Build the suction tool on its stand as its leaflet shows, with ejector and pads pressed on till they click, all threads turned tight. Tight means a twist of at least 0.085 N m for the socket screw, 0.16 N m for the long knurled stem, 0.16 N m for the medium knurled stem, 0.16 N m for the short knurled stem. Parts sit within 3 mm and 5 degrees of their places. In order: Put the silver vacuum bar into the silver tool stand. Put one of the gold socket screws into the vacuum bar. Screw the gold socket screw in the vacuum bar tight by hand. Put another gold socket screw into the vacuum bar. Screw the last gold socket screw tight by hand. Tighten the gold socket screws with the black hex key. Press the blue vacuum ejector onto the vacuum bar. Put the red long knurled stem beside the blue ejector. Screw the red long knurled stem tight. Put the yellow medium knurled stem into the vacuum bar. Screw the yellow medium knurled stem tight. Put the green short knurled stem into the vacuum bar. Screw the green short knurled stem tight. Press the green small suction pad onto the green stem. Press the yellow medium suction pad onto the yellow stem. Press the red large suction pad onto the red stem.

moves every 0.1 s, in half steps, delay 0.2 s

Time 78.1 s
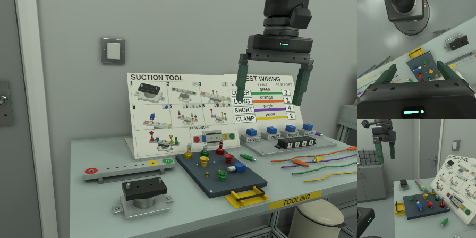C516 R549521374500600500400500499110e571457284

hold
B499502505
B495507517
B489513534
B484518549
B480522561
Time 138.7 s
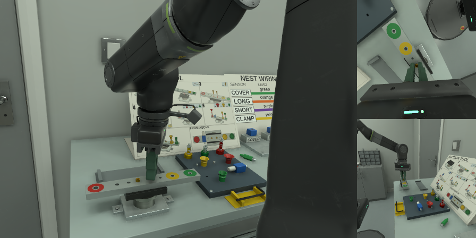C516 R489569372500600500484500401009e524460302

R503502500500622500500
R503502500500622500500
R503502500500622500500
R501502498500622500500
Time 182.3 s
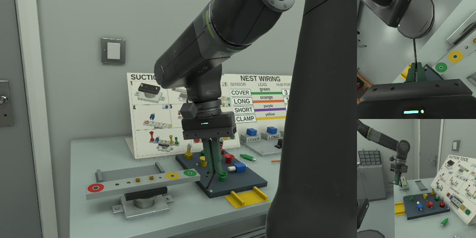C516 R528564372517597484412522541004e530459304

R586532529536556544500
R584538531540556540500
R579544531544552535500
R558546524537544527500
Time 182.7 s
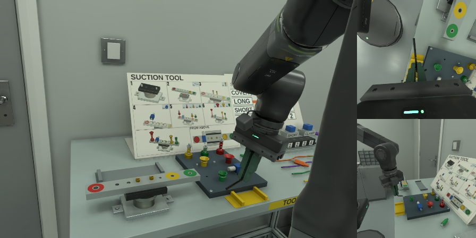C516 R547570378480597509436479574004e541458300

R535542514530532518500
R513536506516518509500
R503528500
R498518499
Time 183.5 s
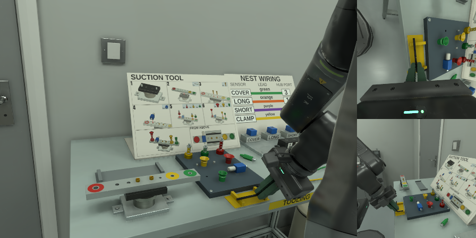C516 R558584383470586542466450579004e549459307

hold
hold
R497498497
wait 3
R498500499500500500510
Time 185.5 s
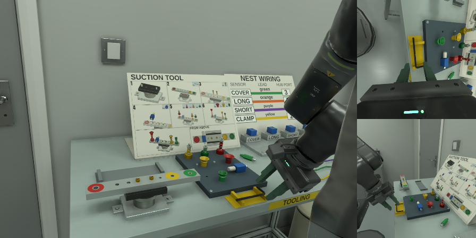C516 R559577382472588539465453581037e547458300

R471500604464500474500
R472502600466500476500
R476504580473500479500
R481504555482500484500
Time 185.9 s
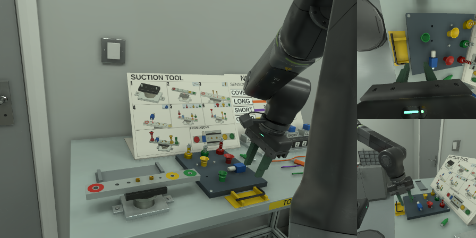C516 R555573400488598516459481589037e543462317

R491500526491500492500
R498498506497500497500
hold
hold
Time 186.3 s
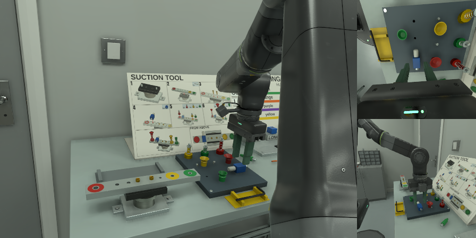C516 R552574413500600500458500591037e539470333

R500518500500504500500
R501534498500510500500
R501538498
R500530497
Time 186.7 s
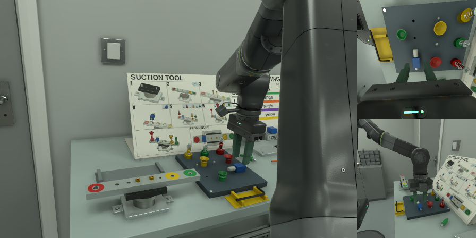C516 R552575413500600500459500591037e539470334

R500516497
hold
hold
hold
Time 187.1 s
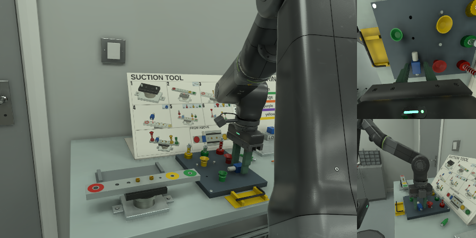C516 R552582413500600500462500592037e539472337

R498500499500500500463
hold
hold
hold
hold
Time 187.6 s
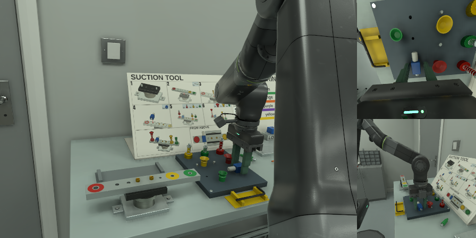C516 R552582413500600500462500592037e539472337

hold
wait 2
R501478498
R498460496502496501500
R487454491503472500500
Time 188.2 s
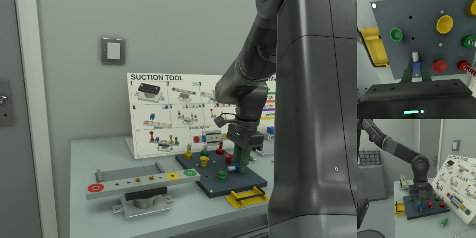C516 R552582413500600499462501592021e539472337

R473460482501442498500
R458466472498416499500
R446470464500402500500
R439474460500398500500
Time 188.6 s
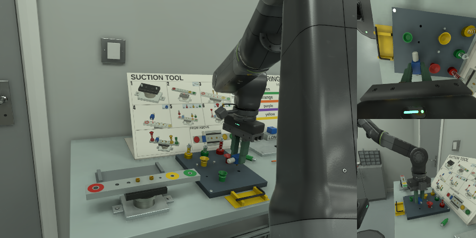C516 R548573411500600500437500577021e538469331

R438476459500396500500
R438480459497394500500
R439480458497394500500
R438482459500396500500
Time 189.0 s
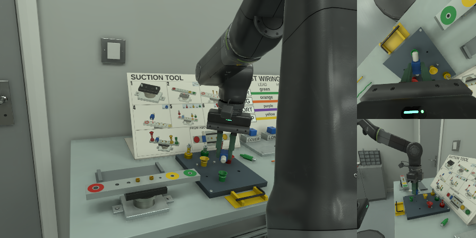C516 R535568403500600501401500512021e534465323

R438484459502396501500
R438486459500394500500
R438486459499394502500
R436486458499396502500
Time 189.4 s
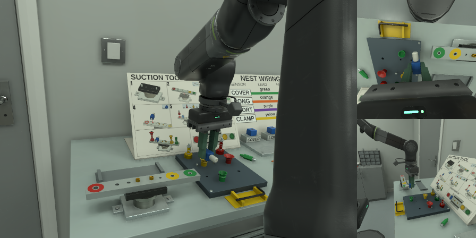C516 R522565395500600501421501439021e531462314

R436486458500396500500
R437488456500394500500
R438490459500394500500
R438492459500396500500
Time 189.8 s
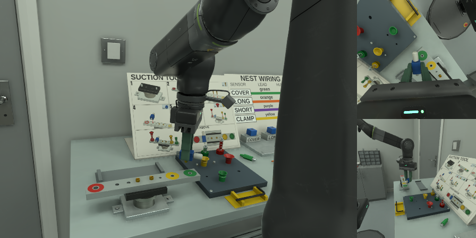C516 R508562386500600500487500401021e528460308

R438492459499396502500
R438492459499396502500
R438494459500396500500
R436498458500394500500
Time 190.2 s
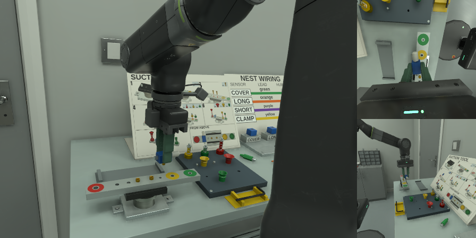C516 R494561378500600500561500421021e526459303

R438500459499394502500
R439502460499396502500
R443506462500402500500
R457514471500420500500
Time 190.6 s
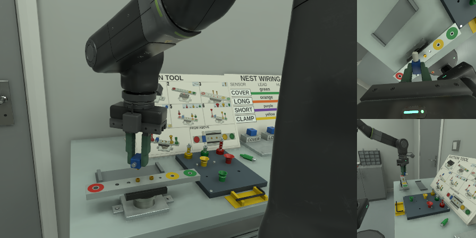C516 R480560369500600500599500487021e523459300

R472518481499442502500
R487512491499468502500
hold
hold
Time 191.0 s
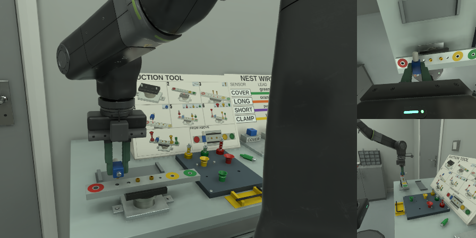C516 R471563364500600500592500539021e520460299

hold
hold
R503498500
R506498500
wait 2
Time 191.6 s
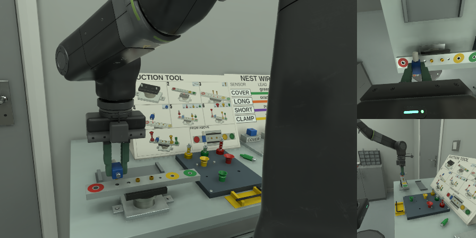C516 R471564364500600500591500540021e520460299

hold
R501508498
R501518498
R501522498
R501518498
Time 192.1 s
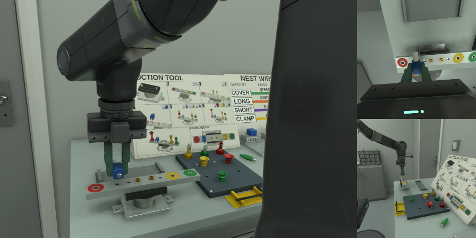C516 R472564364500600500592500540021e520460299

R501510498
hold
hold
hold
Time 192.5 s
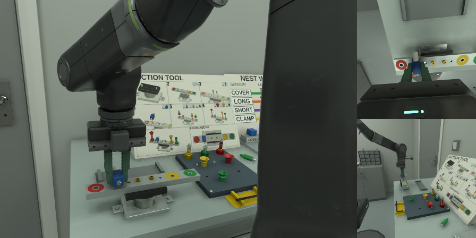C516 R472568364500600500592500540021e518461300

R503506500
R503514500
R503520500
R503524500
hold
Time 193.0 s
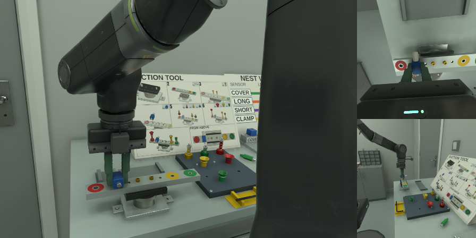C516 R472569364500600500592500540021e518461301

hold
R503516500
R503510500
R503502500
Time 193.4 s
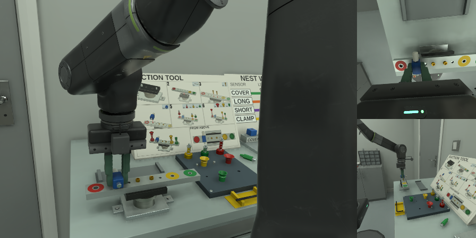C516 R472569364499600500592500540021e517461301

R503496500
hold
hold
R503496500501500498510
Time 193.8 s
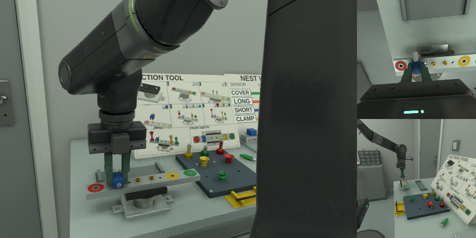C516 R472569364500600500591500540021e518461301

hold
hold
hold
hold
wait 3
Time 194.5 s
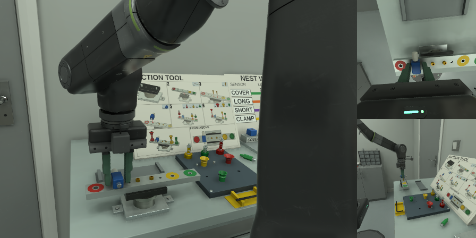C516 R472569364500600500591500540031e518461301

R501478498500500500511
R504456501500502500500
R518452519500508500500
R535464539500516500500
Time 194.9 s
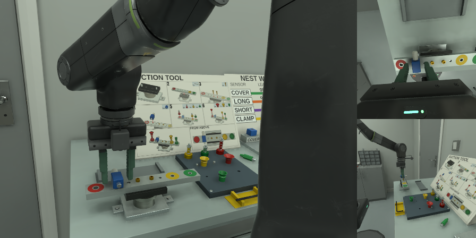C516 R472566364500600500592500540042e518460300

R553478561499524502500
R566486576500530500500
R574492583500532500500
R574496583500530500500
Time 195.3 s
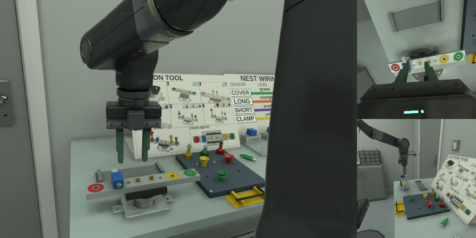C516 R481559374500600500596500527042e522460301

R574498583501530498500
R572500581501530498500
R572502581501532498500
R572504581500532500500
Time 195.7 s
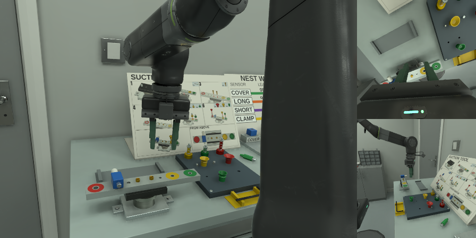C516 R496558392500600500600500505042e523462310

R572504581500530500500
R572504581501530498500
R572506581501530498500
R572508581501530498500
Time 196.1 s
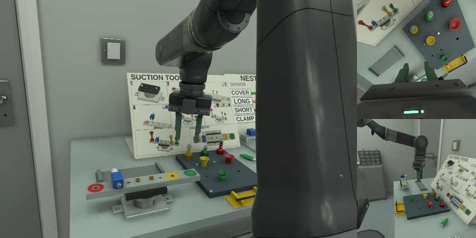C516 R512559409500600499598500482042e525466322

R572510581503532500500
R574510580503532500500
R572512578500530500500
R566516573500528500500
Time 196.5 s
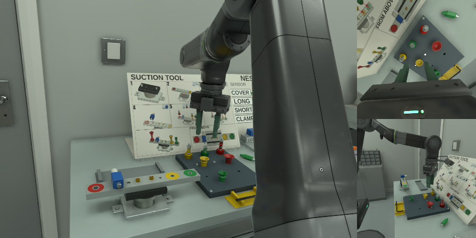C516 R528561427500600500591500459042e529473337

R552518559501522498500
R535516539501516498500
R516508519
R505502504
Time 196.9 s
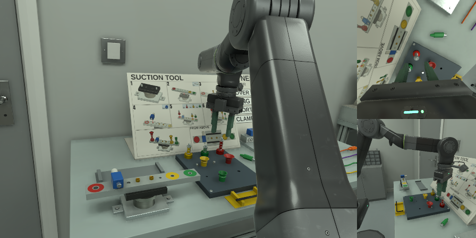C516 R541565441500600500582500443042e534483350

hold
hold
R498498499500502500500
hold
